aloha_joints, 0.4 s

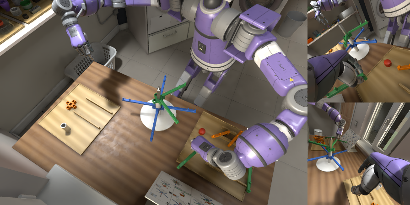R joints 96 58 -58 70 117 -88 -45, 516 -297 317, -17 20 -97, 46 88 10, 29, tips 15 16 124, 15 77 126, 7 43 74, -10 40 66. L joints 114 68 -118 81 138 -71 -96, 419 337 143, -9 -4 -100, 5 100 -4, 7, tips 15 -36 124, 24 -58 125, 7 -58 125, -10 -43 56. Torso joints 479. Base. Camera 713 375 918, -34 -39 -86, -74 67 -1
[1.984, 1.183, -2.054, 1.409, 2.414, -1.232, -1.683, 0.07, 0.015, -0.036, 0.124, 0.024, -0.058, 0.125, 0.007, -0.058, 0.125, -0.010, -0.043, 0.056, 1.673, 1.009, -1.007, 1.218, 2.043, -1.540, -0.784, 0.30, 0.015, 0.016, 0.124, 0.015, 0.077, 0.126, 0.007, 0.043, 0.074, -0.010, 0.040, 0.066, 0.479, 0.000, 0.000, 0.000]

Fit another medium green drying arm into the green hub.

[2.032, 0.983, -1.984, 1.436, 2.423, -1.206, -1.502, 0.00, 0.018, -0.060, 0.114, 0.022, -0.048, 0.120, 0.006, -0.046, 0.119, -0.010, -0.043, 0.056, 1.669, 1.009, -1.008, 1.217, 2.044, -1.538, -0.786, 0.30, 0.015, 0.016, 0.125, 0.015, 0.077, 0.126, 0.007, 0.043, 0.074, -0.010, 0.041, 0.066, 0.479, 0.000, 0.000, 0.000]
